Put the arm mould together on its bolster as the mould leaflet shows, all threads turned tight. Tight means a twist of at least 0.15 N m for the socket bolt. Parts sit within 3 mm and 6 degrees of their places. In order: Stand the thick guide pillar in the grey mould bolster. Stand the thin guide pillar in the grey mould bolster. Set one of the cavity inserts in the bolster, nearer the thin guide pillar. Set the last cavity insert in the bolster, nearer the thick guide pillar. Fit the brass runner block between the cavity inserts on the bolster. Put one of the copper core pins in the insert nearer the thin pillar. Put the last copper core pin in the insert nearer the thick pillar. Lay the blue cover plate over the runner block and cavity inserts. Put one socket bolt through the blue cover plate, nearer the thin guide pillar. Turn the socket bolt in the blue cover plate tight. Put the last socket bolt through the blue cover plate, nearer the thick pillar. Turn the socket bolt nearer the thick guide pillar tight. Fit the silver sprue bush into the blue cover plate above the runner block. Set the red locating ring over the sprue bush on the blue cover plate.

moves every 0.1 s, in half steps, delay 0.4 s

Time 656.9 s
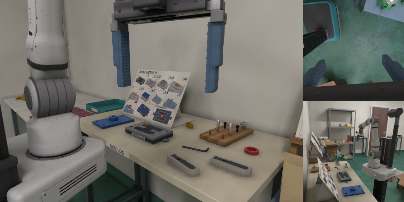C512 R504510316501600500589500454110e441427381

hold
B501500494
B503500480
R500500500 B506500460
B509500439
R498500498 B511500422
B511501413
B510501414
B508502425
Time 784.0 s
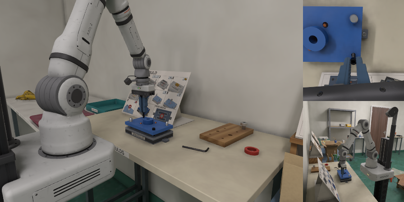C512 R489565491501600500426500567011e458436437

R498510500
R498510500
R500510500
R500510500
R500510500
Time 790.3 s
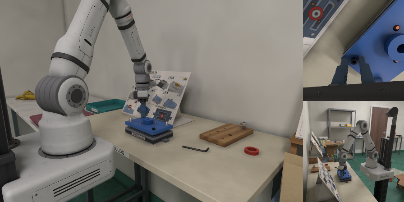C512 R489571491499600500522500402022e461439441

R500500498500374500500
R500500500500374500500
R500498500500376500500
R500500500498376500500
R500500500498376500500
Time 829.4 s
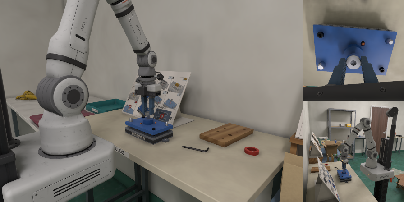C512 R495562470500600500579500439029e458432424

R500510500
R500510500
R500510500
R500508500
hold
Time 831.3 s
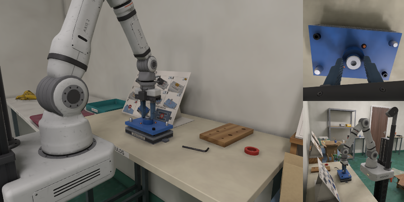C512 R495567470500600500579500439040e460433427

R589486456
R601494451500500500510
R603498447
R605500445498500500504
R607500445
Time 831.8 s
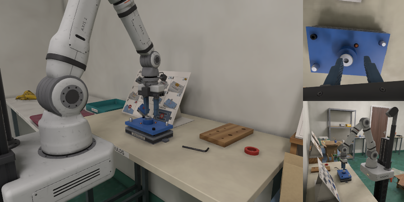C512 R501562467500600500579500439040e460432423

R607500445498500500504
R607500445500500498500
R607500445500500498504
R607500447
R605500447500500500504
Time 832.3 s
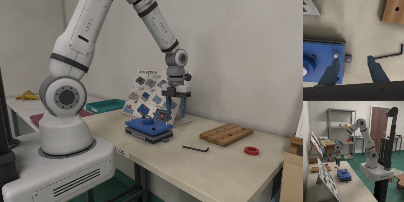C512 R530561453499600500579501439057e475436419

R605500447
R605500445498500498503
R607500447
R605500447500500498503
R601512449
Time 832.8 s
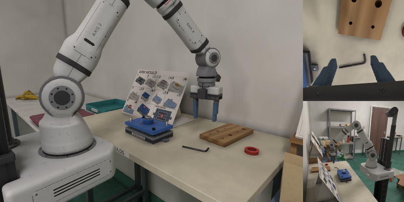C512 R556561439499600501579501439066e490444415

R593526450
R569552464
R543572479
R518576492
R506564500
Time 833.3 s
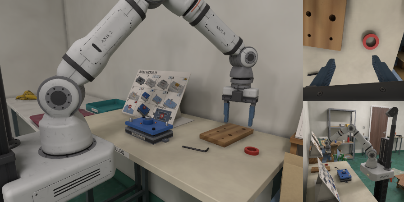C512 R582562426500600500579501439072e506456410

R500538500
R498516500
hold
hold
R496512504500500500492
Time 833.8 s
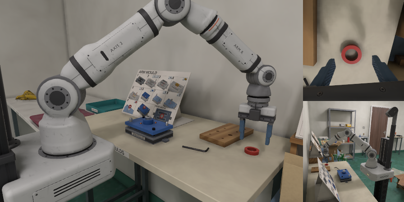C512 R591578422500600500579500439072e515466410

R494524504500500500488
R494532504
R498528502
R500518500
R500508500
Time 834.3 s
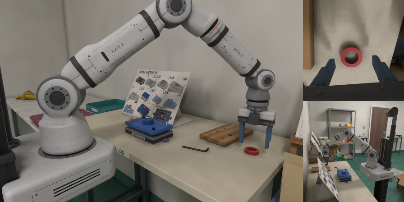C512 R590580422500600500579500439070e515467410

hold
R498498500500500500481
hold
hold
hold
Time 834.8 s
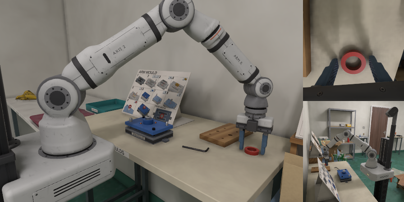C512 R590586423500600500579500439060e517469410

hold
hold
R500500500500500500493
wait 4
R500478500
R500452500
R500418500
R494400502
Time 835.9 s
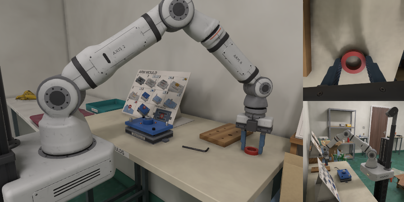C512 R590585423500600500579500439046e517469410

R474400513
R445420527
R417452542
R401478549
R393494553
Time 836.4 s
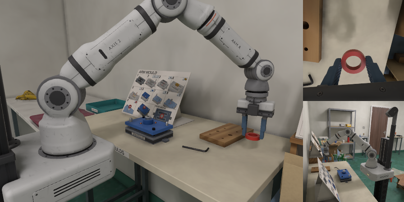C512 R589569423500600500579500439046e512462410

R393498553
R393500555
R395500555
R395500555
R393500553
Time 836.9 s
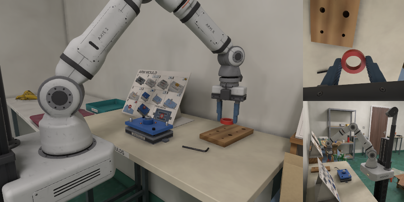C512 R564560435501600500579500439046e493445414

R393500553
R393498553
R393498555
R393500555
R393500555
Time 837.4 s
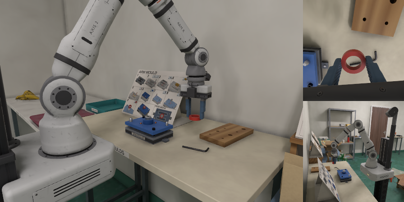C512 R537560449500600500579500439046e477437418

R395500553
R401500551
R411502546
R435510534
R459514521
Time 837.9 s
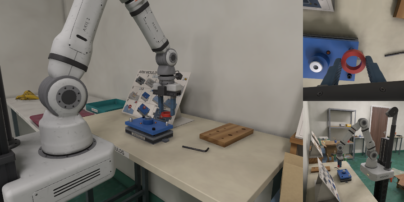C512 R510560462500600500579499439046e463432421

R484512512
R494504504
hold
hold
hold
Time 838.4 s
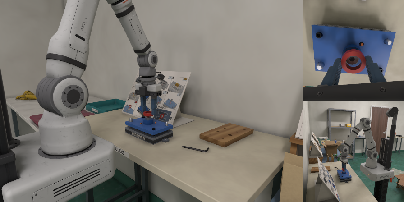C512 R495562470500600500579500439046e458432424

R502502500
R500506500
R500510500
R500512500
R500512500
R500510500
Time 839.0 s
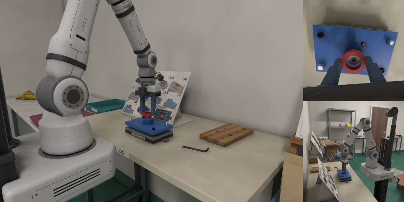C512 R495563470500600500579500439046e458432425

R500510500
R500510500
R500510500
hold
R500504500500500500504
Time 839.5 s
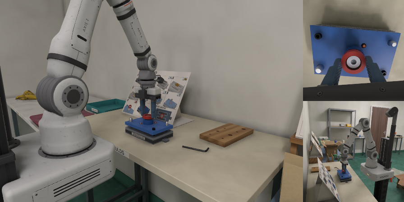C512 R495566470500600500579500439046e459433426

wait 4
R500500500
hold
hold
hold
R500500500500500500512
hold
hold
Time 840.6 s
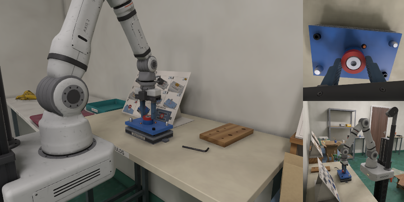C512 R495567470500600500579500439046e460433427

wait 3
R500492500
R500474500
R496450496500500500507
R490422488
R483404478500500500524
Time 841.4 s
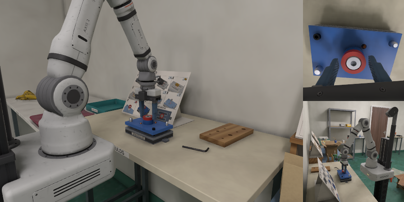C512 R495567470500600500579500439058e460433427

R473398465
R467410461500500500517
R471432465
R481456477
R492478490
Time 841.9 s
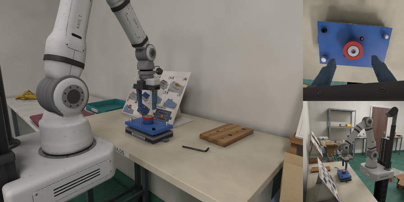C512 R494553468500600500579500439073e451428416

hold
R500500500
hold
hold
hold
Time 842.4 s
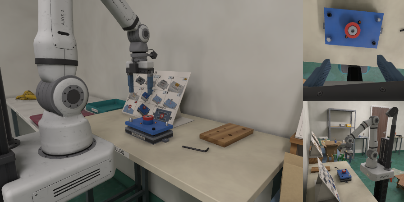C512 R488537461500600501579500439090e439425401

hold
hold
hold
hold
hold
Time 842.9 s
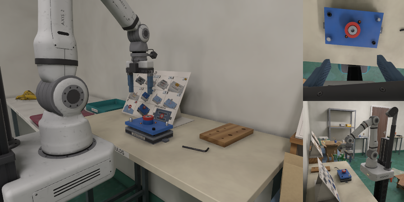C512 R488537461500600500579500439090e439425401

hold
hold
hold
hold
hold
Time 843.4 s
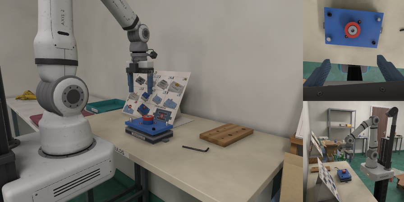C512 R488537461500600500579500439090e439425401

done
